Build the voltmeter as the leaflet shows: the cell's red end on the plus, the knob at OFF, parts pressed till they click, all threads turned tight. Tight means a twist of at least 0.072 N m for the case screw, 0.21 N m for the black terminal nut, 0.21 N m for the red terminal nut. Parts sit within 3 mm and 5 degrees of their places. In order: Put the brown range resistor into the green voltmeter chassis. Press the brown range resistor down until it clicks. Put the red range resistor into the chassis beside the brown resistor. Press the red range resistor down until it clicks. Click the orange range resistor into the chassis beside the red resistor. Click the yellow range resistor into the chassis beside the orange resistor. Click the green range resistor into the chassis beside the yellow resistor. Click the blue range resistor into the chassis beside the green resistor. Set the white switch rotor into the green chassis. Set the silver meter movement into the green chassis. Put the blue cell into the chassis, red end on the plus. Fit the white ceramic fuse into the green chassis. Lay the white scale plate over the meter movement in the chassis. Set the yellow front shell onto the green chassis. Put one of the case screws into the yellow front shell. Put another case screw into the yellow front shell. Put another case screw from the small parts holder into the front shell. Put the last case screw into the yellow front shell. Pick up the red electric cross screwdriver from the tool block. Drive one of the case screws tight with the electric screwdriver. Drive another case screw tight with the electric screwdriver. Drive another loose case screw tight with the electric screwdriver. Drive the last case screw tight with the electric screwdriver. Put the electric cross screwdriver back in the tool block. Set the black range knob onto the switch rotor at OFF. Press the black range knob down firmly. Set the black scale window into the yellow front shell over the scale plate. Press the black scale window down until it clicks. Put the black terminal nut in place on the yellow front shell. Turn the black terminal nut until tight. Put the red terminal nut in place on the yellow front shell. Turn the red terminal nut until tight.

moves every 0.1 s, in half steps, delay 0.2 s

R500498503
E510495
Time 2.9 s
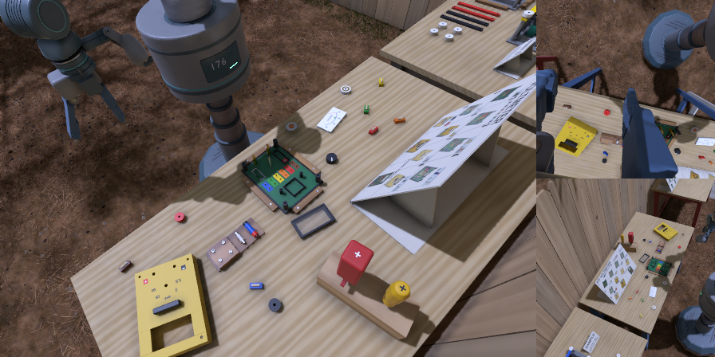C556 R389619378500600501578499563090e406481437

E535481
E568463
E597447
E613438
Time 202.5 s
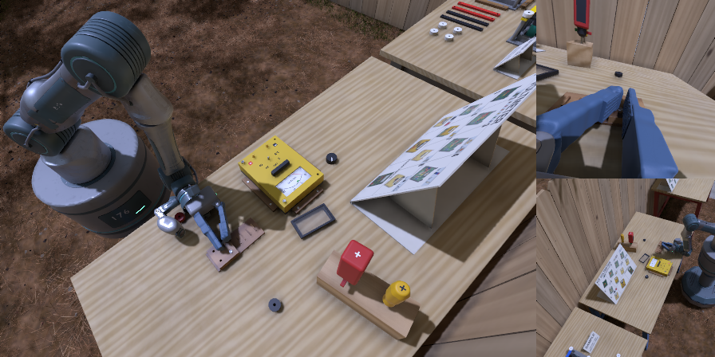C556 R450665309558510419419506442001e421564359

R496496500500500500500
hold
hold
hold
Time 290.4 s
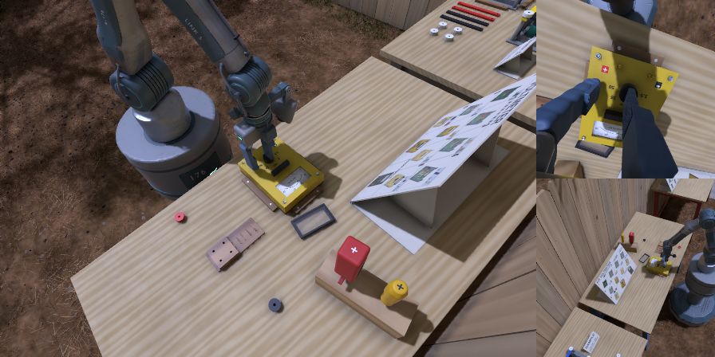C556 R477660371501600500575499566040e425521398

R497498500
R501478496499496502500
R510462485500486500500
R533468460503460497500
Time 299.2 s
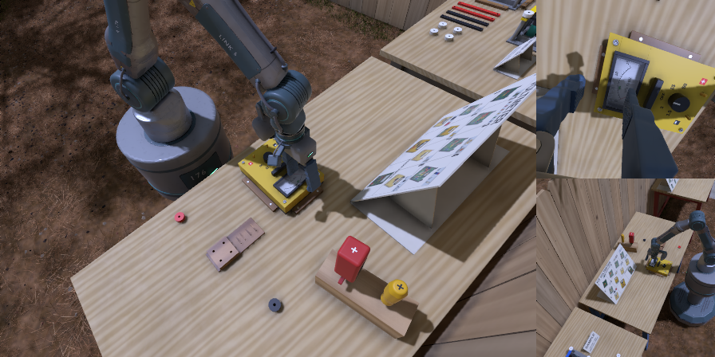C556 R495659353500600501434500575061e437527388

R499514502
R499514502
R497516500
R497522500
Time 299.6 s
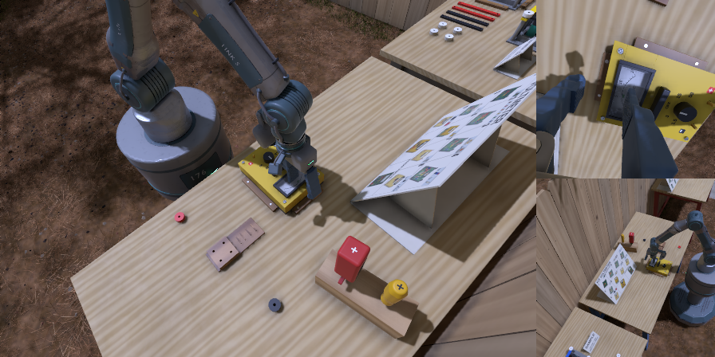C556 R495661352500600500434500575061e439528386

R497524500
hold
hold
R497524500
R499526502
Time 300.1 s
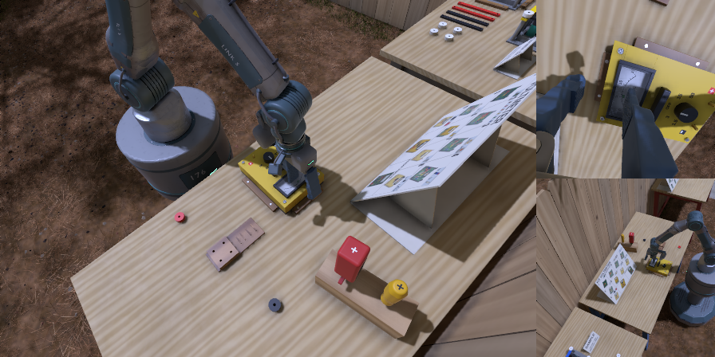C556 R495662352500600500434500575061e439529386

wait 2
R497512500
R497498500
R497476497
R494454489
R484452457500504500500
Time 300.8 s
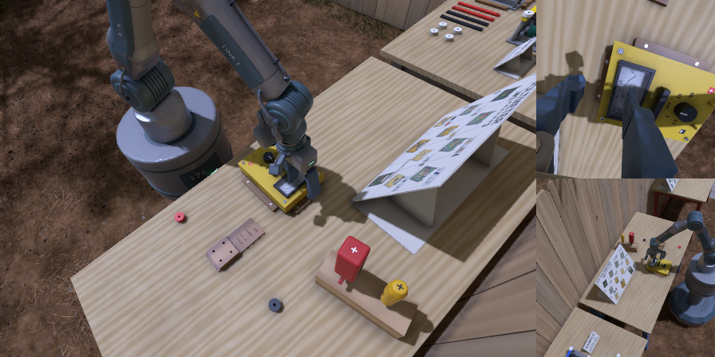C556 R496659351500600501434500575061e438528387

R476466418502508501500
R472482392505510504500
R468492385505510504500
R467498384503512505500
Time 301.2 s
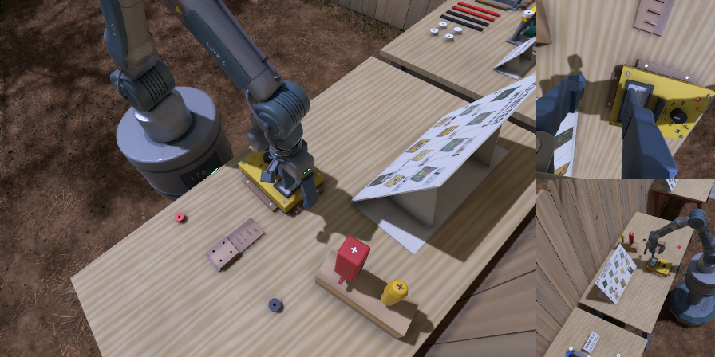C556 R491653333499600503439497579061e435528381

R467498385504512505482
R468498383502512504500
R469500384502512504500
R469500384502512504500
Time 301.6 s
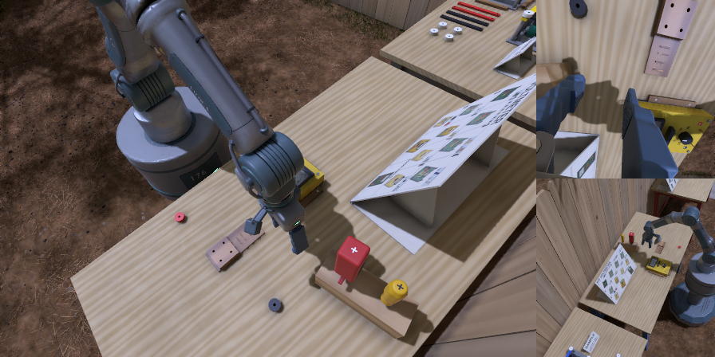C556 R484653307496600507446492584043e436535367

R471506388503510502500
R474532406503508502500
R480558426501506503500
R490564460
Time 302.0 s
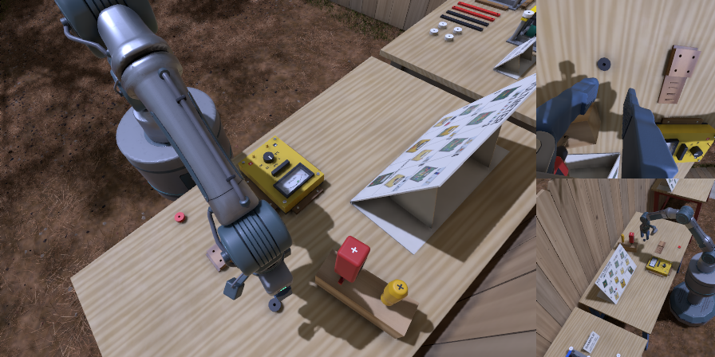C556 R479656287495599511452488587043e436547350

R497554489
R500530504
hold
hold
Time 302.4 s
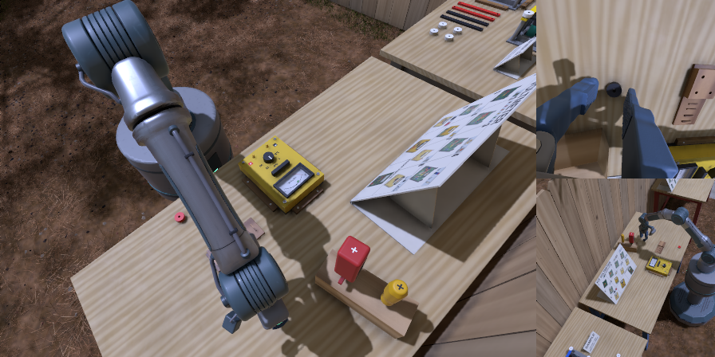C556 R477667281494599511453488587043e438554344

hold
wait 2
R501498503
R503498504
hold
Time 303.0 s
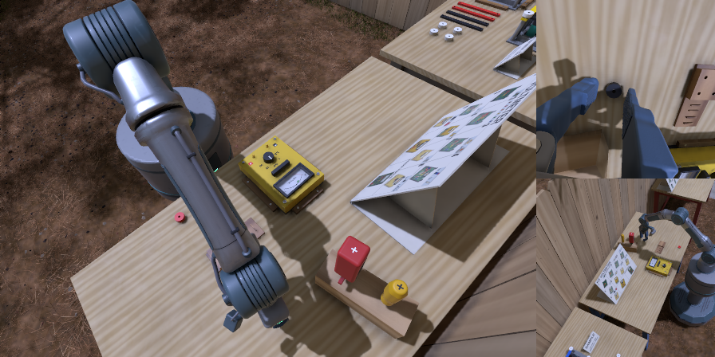C556 R478667281494599511453488588043e438554344

hold
hold
hold
R499498502
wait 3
R502508501
R504518502
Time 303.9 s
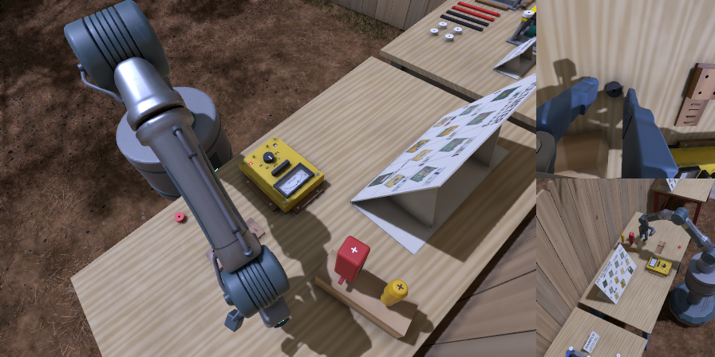C556 R478668281495599511453488588043e438554344

R504520502
R501512503
R499514502
R499518502
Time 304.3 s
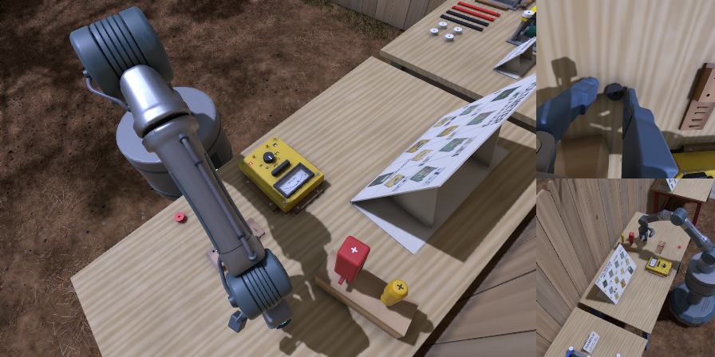C556 R479672281494599511453488588043e439556343

R499514502
hold
hold
R499500502502500501475
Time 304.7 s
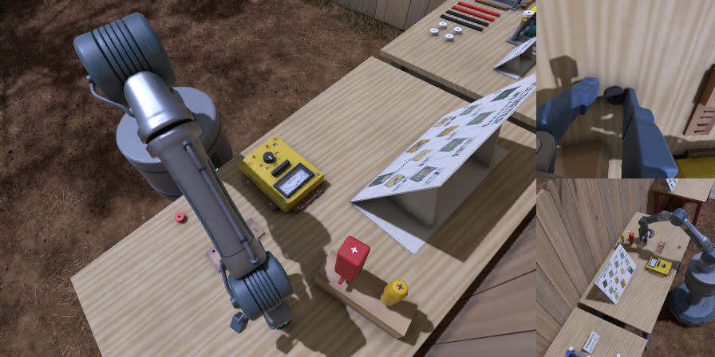C556 R479674281495599510453488588043e440557342

hold
hold
hold
hold
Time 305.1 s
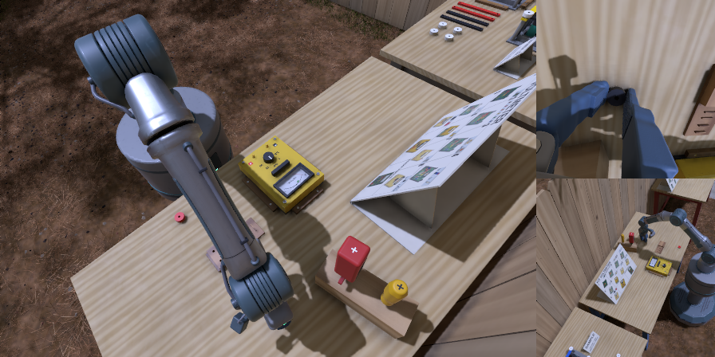C556 R479675281494599511453487587027e440558342

hold
R501472503
R500444504
R499414511498502499500
R498402521500506500500
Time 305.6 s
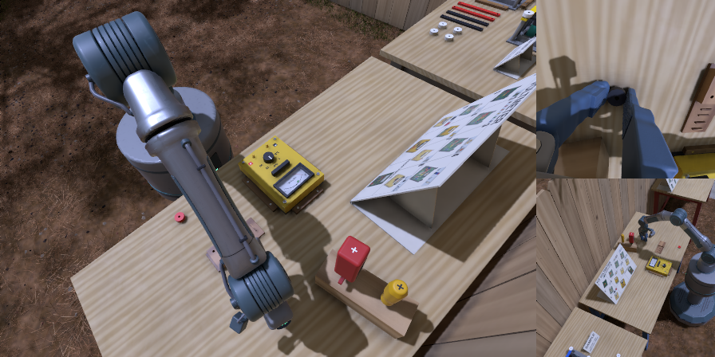C556 R479669282494599511453488587027e439555344

R499410554500514500500
R500434588502524501500
R500464610502534501500
R499488620502540501500
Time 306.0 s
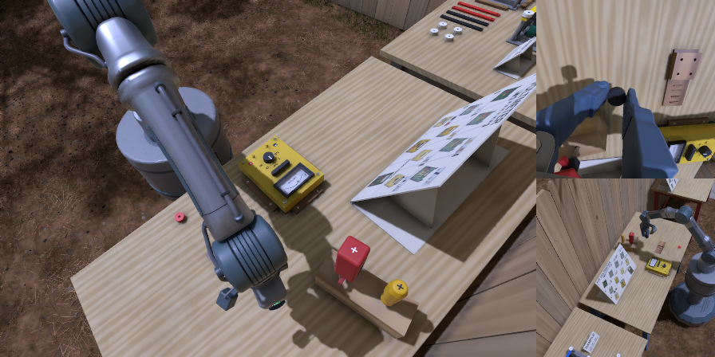C556 R479651292496599511463489592027e434542356

R500498624503544499500
R500498623502546499500
R500498625502548498500
R501498624502550500500
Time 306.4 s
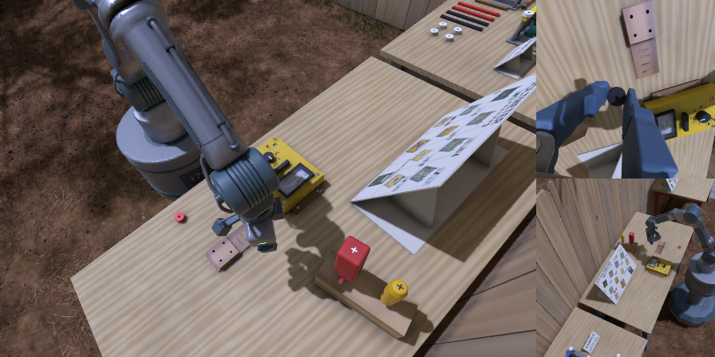C556 R479650319500599511494489599027e430530372

R501498624502550500500
R501500625502548500500
R500500625503548497500
R499498625503548497500
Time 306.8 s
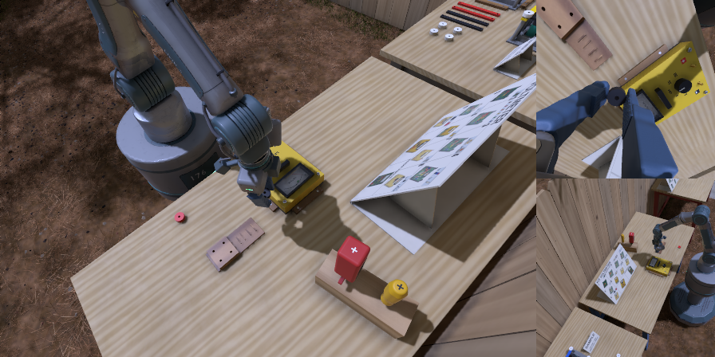C556 R479650349504599510535489593027e424523387

R499498623504546498500
R499500622502542499500
R500512615502536499500
R499526602503530498500
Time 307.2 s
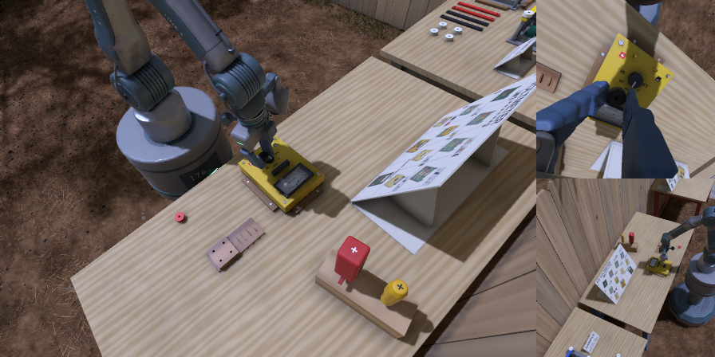C556 R479650372507599508561489578027e416518401

R499540565504518499500
R499544527503508500500
R499530507
hold
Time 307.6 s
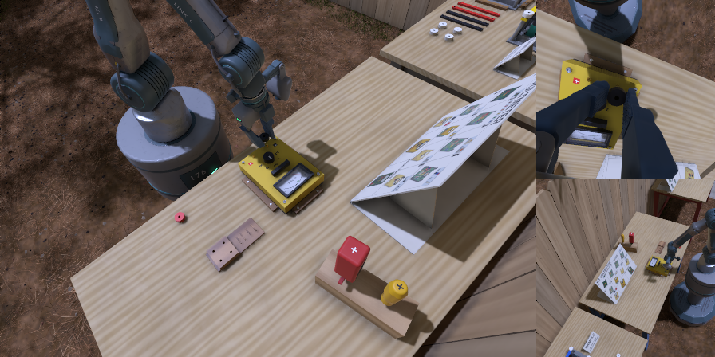C556 R479658387508599508572488568027e419519403

hold
hold
hold
hold
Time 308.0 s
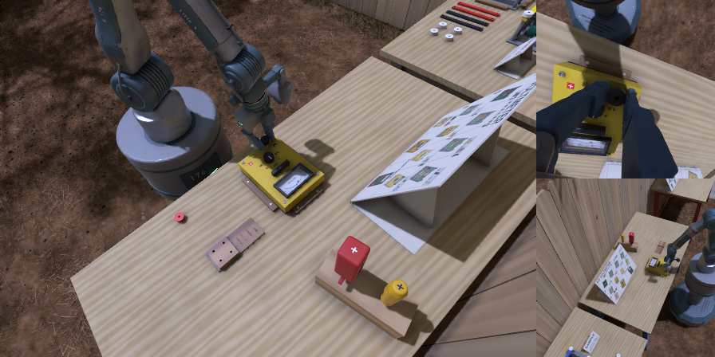C556 R479659387509599508572488568027e420519403

R499500499
hold
hold
hold
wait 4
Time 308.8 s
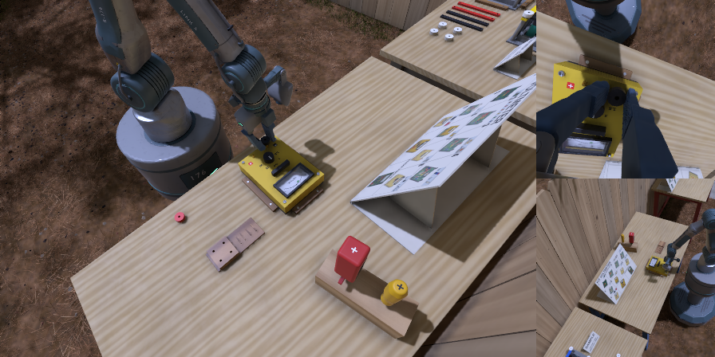C556 R479659387509599508572488568027e420519403

hold
R499500499501500499500
R500502497503500500500
R500506497
R499508499
R497510500
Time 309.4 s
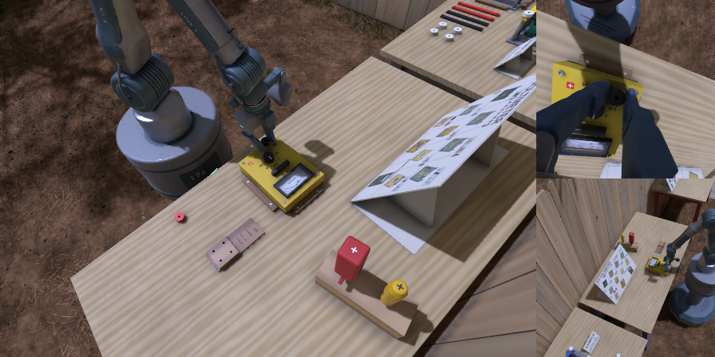C556 R479660386508599510572487568027e422519402

R499512501
hold
R497502500
hold
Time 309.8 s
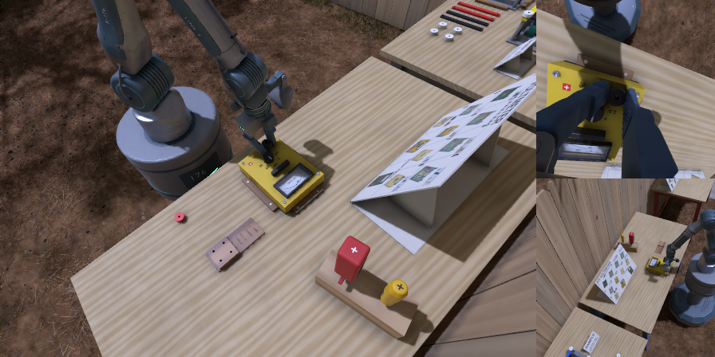C556 R479663386508599509572488568027e424520401

hold
R501500496500548500500
R505498491501596499500
R502498490501608498500
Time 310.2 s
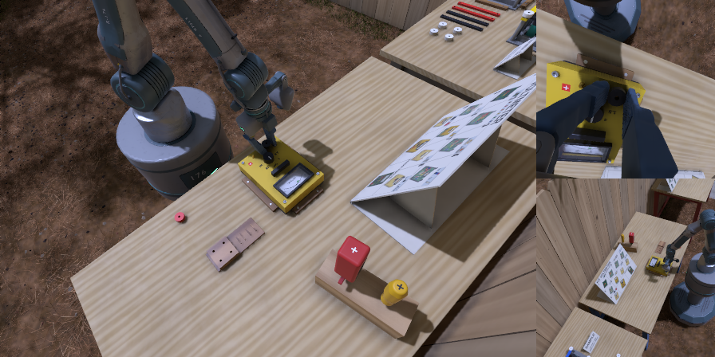C556 R479663386509599508581488557027e424520401

R502498490501602498510
R501498494500570498507
R500498500500530498500
hold
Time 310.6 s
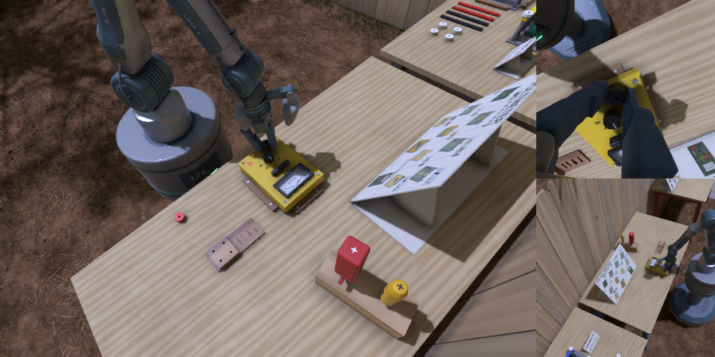C556 R480663383512599500599488491030e423520402

hold
R498492500
R500486500
R500480500
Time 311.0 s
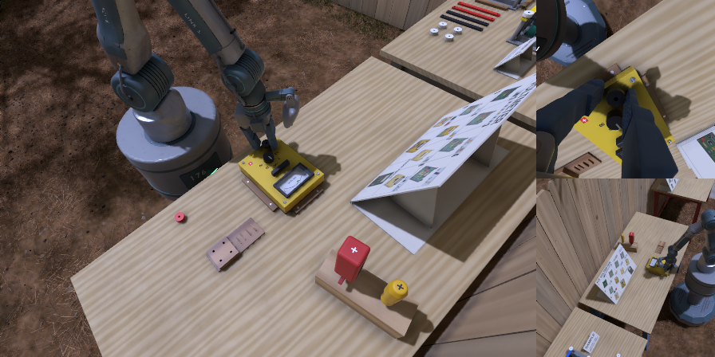C556 R480662383513599500598487488034e422519403

R498476500502500502500
R490480503522500511500
R479488509552498526500
R481494510564498528500
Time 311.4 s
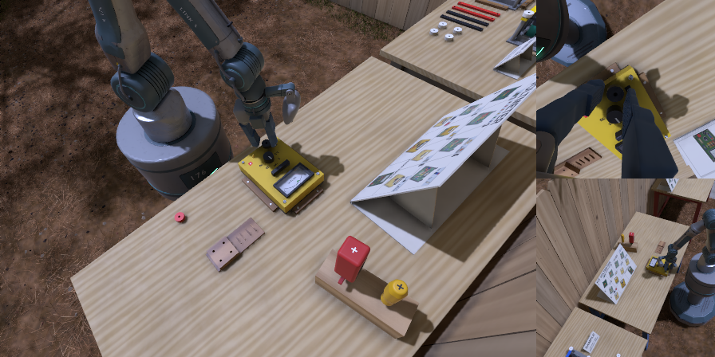C556 R479658384509599506599492487034e420519402

R491502507541500517500
R491508505
R480508501502500500500
R470508501
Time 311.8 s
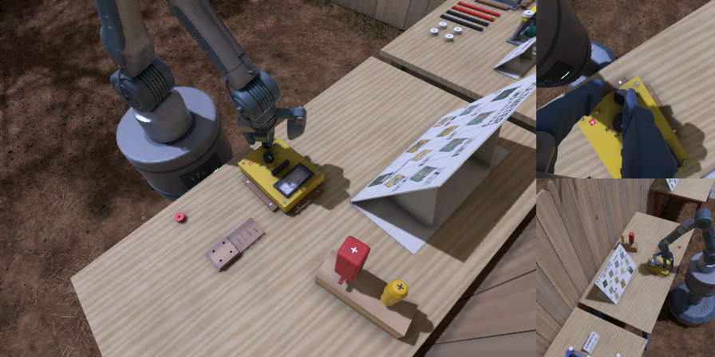C556 R477658385497594534599508488034e429523393

R470508517
R482508531
R501508536
R520508527
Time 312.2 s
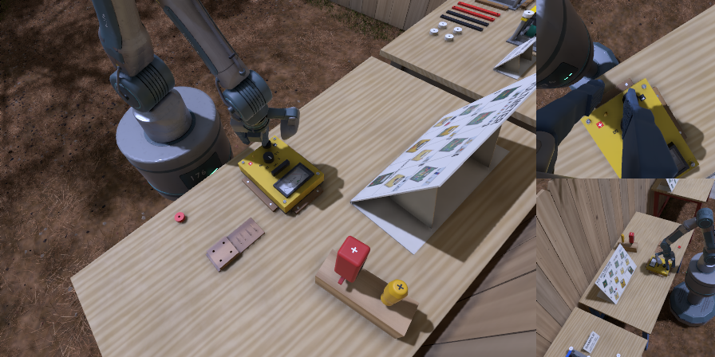C556 R473658388497594534599508488034e426522395

R531508505
R530508485
R514508472
R493508469
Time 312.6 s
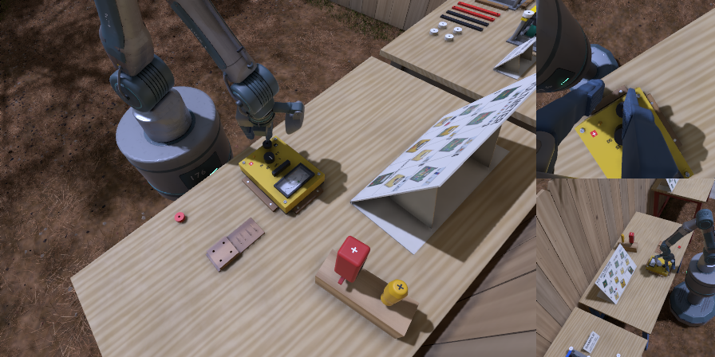C556 R478658389496594535599509488034e429523394

R474508478
R465508495
R468508517
R480508531
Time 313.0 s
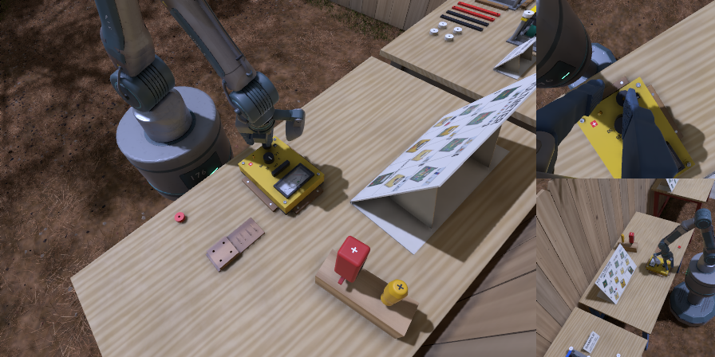C556 R475658384497594535599508488034e427522393

R501508536
R520508527
R529508506
R528508486
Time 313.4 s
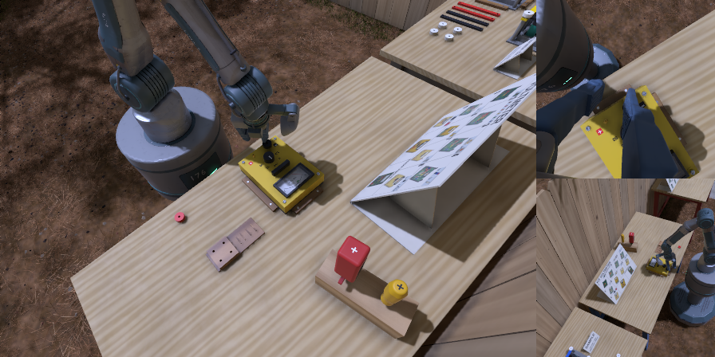C556 R475658390496594534599508488034e427522395

R514508472
R493508469
R474508478
R467508495
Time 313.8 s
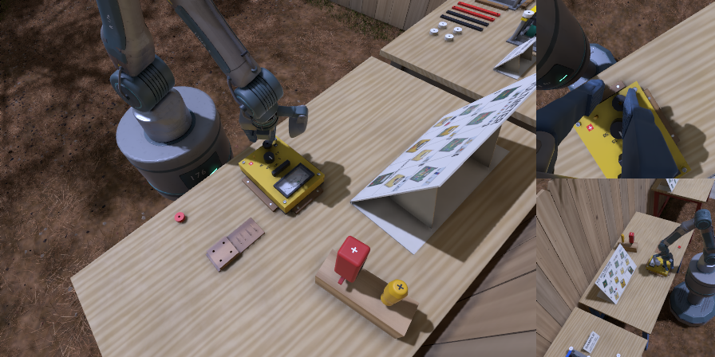C556 R478658386496593535599509488034e430523393

R468508517
R478508532
R501508536
R520508527
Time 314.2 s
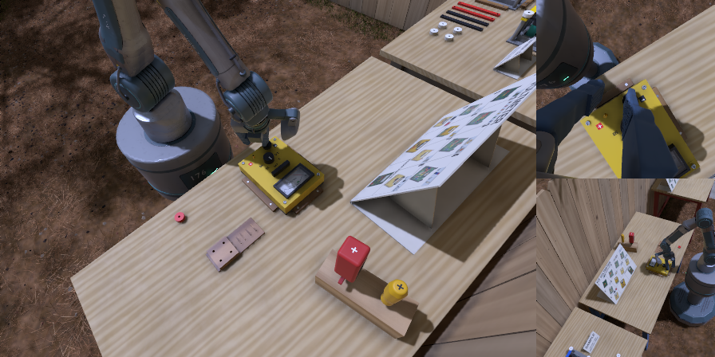C556 R473658387497594535599508488034e426522394

R529508506
R528506488
R512506472
R493508469
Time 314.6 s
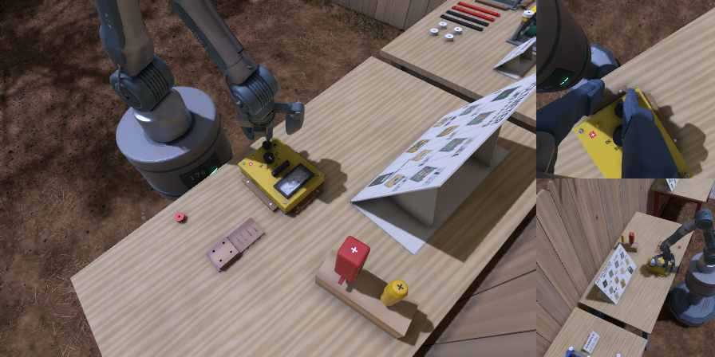C556 R479658388496594535599509488034e429523394

R473508480
R465508495
R466508517
R481508533
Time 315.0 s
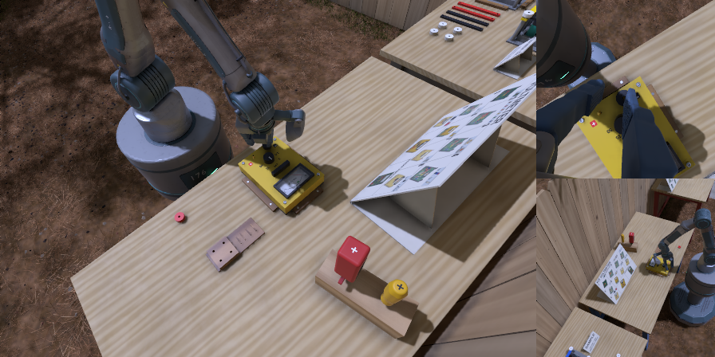C556 R475658385497594535599508488034e428523393

R501508536
R520506527
R529506506
R528506488
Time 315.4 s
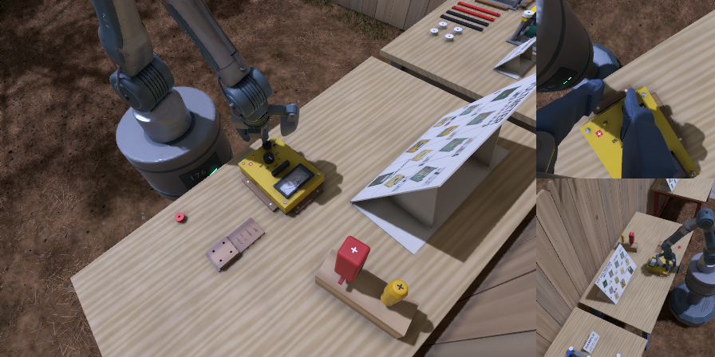C556 R476658390496594535599508488034e427522395

R514508470
R493508467
R473508480
R465508497
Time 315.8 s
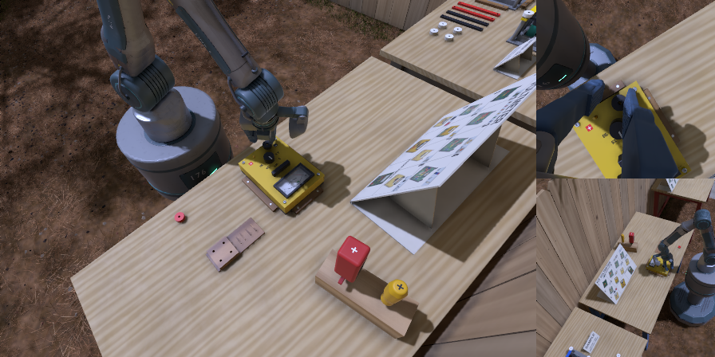C556 R478658385496593535599509488034e430523392

R468506517
R480506531
R501506534
R520506527
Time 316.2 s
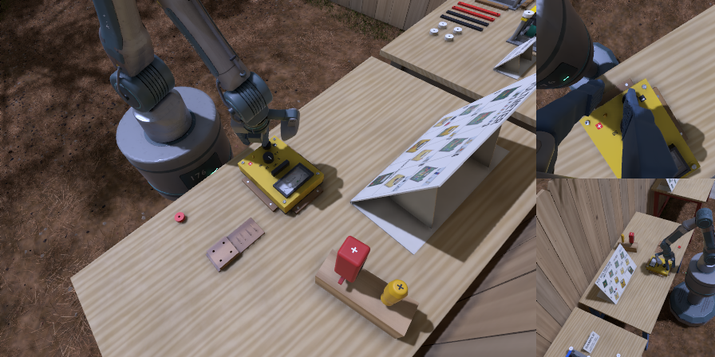C556 R473658387497594535599508488034e426522394

R531506507
R530506485
R514506472
R495506466
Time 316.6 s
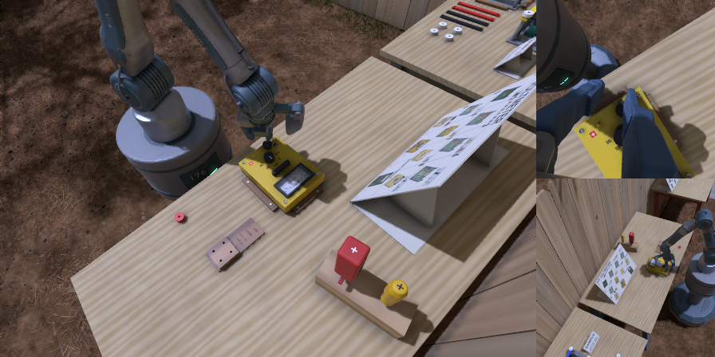C556 R478659388496594535599509488034e430523394

R476508475
R464508491
R464508514
R474508532
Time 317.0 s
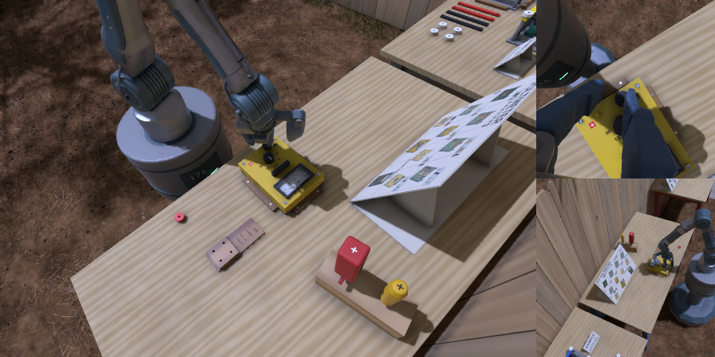C556 R476658385497593535599508488034e428523392

R495508537
R517508530
R528506512
R531508491
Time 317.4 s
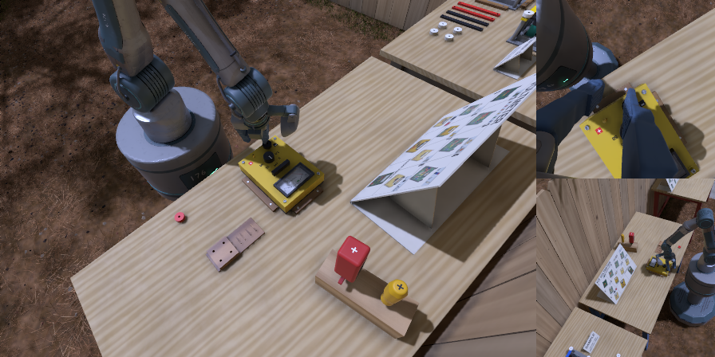C556 R475659389496594534599508488034e427522395

R514508476
R503508469
R498508476
R498508486
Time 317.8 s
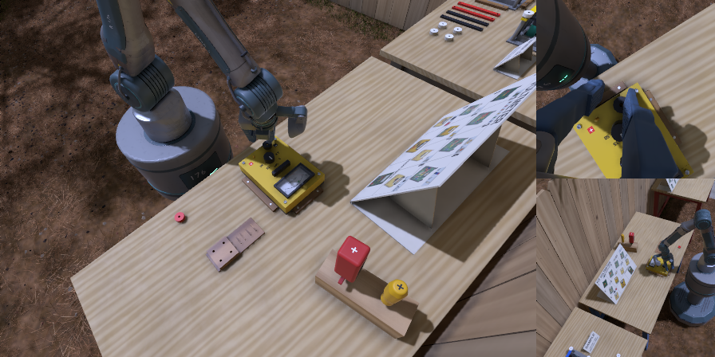C556 R478658386496593536599509488034e430524392

hold
hold
R497496496
R497486496495492497500
R498490502483458484500
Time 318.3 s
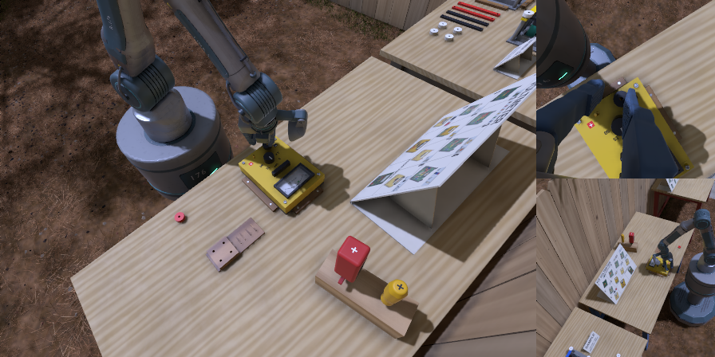C556 R478659385496593536599509488034e430523392

R501500508470422470500
R504506512464404462500
R506508509465406462503
R502514505478432476500
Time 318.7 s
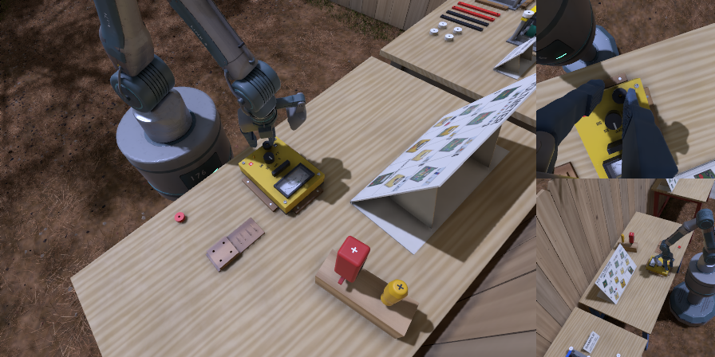C556 R479658385500598520596494528034e424520400

R498518503494462491500
R497520500500484500500
R497514500500496500479
R494506500
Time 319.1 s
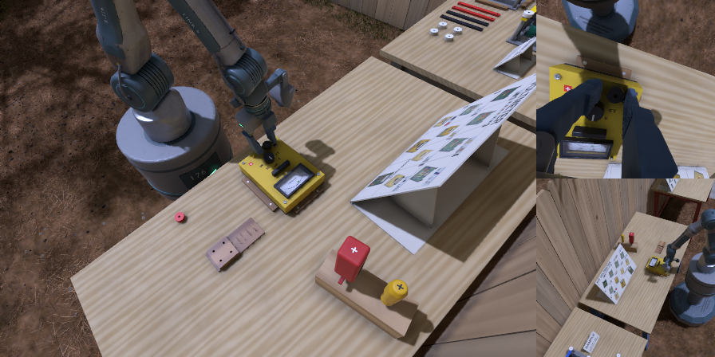C556 R479662386509599510573487567037e424520401

R496502499500508500500
R498502496501550501500
R502500491501594499500
R502500490501608498500
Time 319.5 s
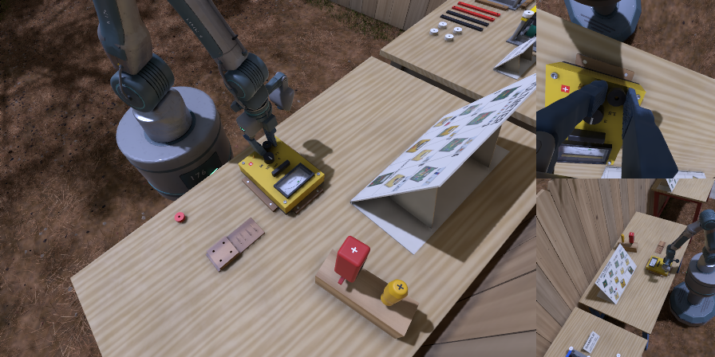C556 R479663386509599508581488557026e424520401

R500500489503608499500
R498500489502604498500
R494500490502600498500
R493500493502586498500
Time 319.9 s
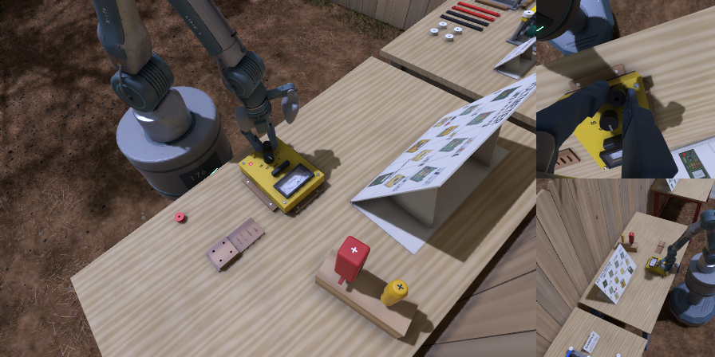C556 R480663384512599500599488492028e423520402

R494500496499550498500
R496500497499518498500
hold
hold
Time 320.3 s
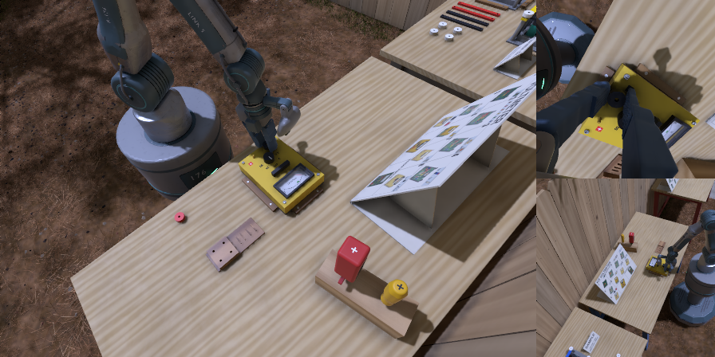C556 R480663382511599495585488449025e423520403

hold
R497498499500506500510
R497498499500504500509
hold
R496498500
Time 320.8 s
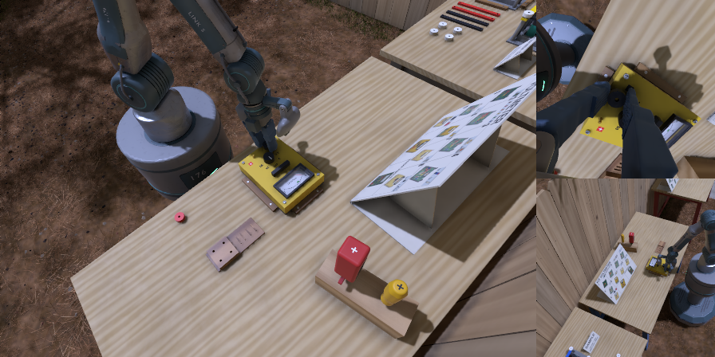C556 R480663382511599495584488447035e423520403

hold
hold
hold
hold
